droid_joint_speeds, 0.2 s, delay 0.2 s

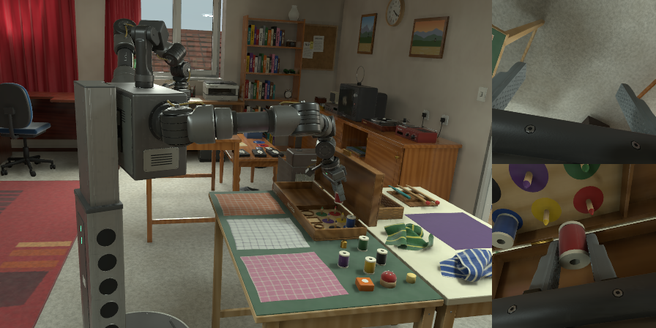R joints 96 26 -112 70 -64 -8 153, 709 -303 110, 36 -12 -92, 32 95 0, 31. L joints -8 134 15 130 -61 34 149, 356 423 317, 0 0 -100, 0 100 0, 110. Torso joints 699. Base. Camera -403 -1409 642, 51 82 -27, 86 -51 5

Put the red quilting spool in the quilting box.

[-0.08, -0.05, -0.01, -0.10, 0.06, -0.02, -0.04, 0.77, 0.00, 0.00, 0.00, 0.00, 0.00, 0.00, 0.00, 0.00, 0.000, 0.000, 0.000, 0.00]
